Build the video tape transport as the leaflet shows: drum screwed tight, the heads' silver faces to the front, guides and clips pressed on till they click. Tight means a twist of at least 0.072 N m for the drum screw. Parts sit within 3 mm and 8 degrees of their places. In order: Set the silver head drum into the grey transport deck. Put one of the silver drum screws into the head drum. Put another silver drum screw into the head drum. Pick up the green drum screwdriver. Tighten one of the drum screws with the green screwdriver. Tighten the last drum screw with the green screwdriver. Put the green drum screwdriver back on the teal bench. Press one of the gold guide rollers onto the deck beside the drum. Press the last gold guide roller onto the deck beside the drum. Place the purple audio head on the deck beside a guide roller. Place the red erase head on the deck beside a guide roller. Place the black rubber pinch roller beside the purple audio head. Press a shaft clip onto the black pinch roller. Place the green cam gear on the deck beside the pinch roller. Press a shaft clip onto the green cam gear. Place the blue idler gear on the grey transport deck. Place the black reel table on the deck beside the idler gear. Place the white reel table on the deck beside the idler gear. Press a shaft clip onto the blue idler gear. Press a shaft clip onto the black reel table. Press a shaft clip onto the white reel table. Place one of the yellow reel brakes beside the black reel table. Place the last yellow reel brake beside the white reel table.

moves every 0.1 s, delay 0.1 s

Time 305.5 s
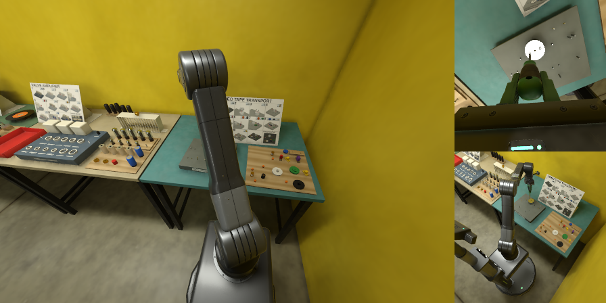C543 R470616433500600500590500456031e485532345 E508543

R501499499500448500500
R501498499500448500500
R501498500500447500500
R501499500500447500500
R500499499500447500500
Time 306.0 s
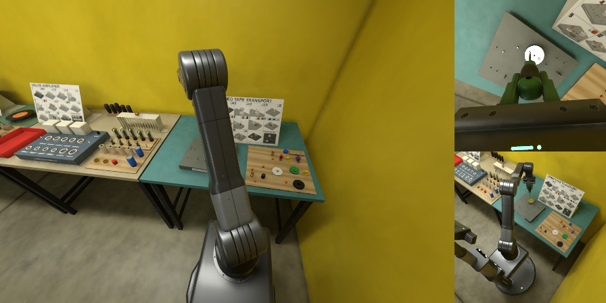C543 R470616433500600500585500553031e485532345 E508543

R500499499500447500500
R500499499500447500500
R500499499500448500500
R500498499500448501500
R501498499500447501500
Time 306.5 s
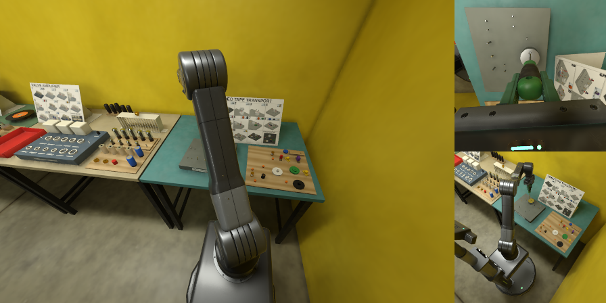C543 R470616433501600500501500600031e485532345 E508543

R501499499501451500500
R501502498501470500500
R500504498500490500500
R501504499500498500500
R501503499500503500500
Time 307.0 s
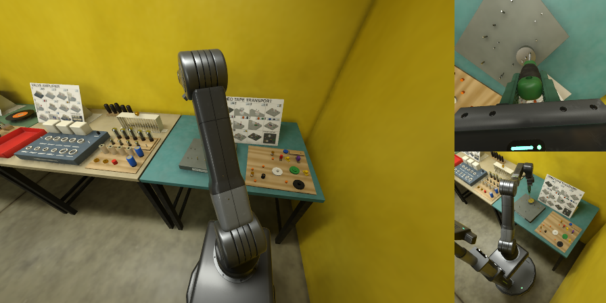C543 R470617433500600500438500579031e485532345 E508543

R501502499500522500500
R501502499500541500500
R501501499500549500500
R502501499500550500500
R502501498500551500500
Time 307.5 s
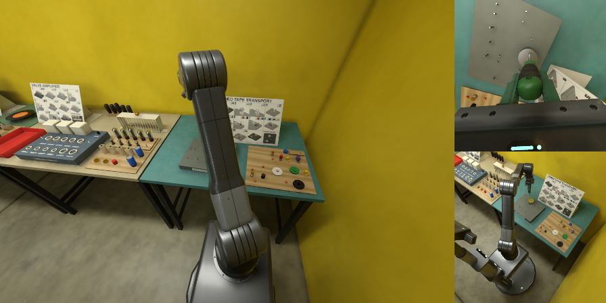C543 R470618433500600500484500599031e485532346 E508543

R501501498501551500500
R501501498500551500500
R501501499500551500500
R501501498500551500500
R501501498500551500500
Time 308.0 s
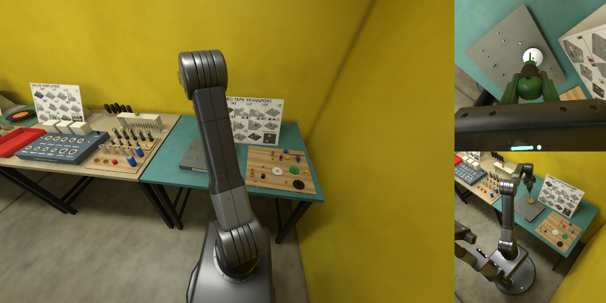C543 R470618433500600500571500570031e485532346 E508543

R501501498500551500500
R501501498500551500500
R501501498500551500500
R501501498500551500500
R500501498500551500500
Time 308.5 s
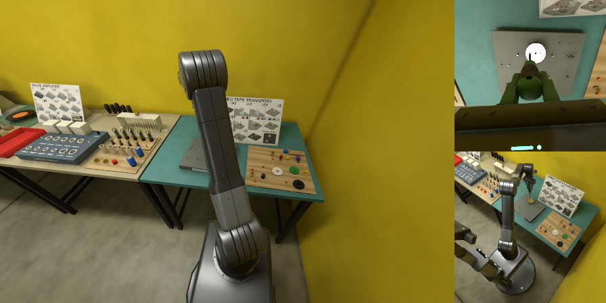C543 R470618433500600500598500482031e485532346 E508543

R500501498500551500500
R500501498500551500500
R501501498500551500500
R500501498500551500500
R500501499500550500500
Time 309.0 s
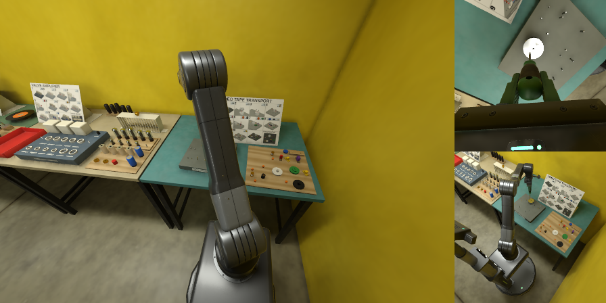C543 R470618433500600500542500409031e485532345 E508543

R500501499500543500500
R501501499500535500500
R501501498500527500500
R501501498500519500500
R501501498500511500500
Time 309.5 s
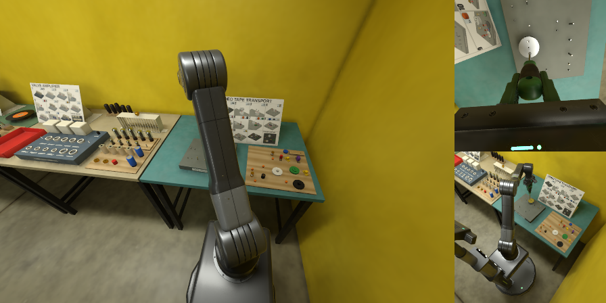C543 R470618433500600500470500405031e485532346 E508543

hold
hold
R501501499500509500500
R501501499500516500500
R500501499500512500500
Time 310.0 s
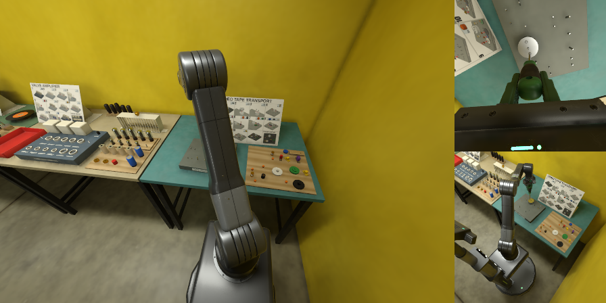C543 R470618433500600500457500410031e485532346 E508543

R500501498500505500500
hold
R501501498
R501500499
R501494499
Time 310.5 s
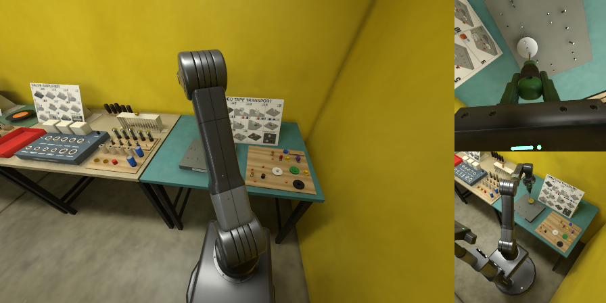C543 R470618433500600500448500414031e485532346 E508543

R501488498500500500500
R499484497501493501500
R496485497501485502500
R494494498500482502500
R492497498500482502500
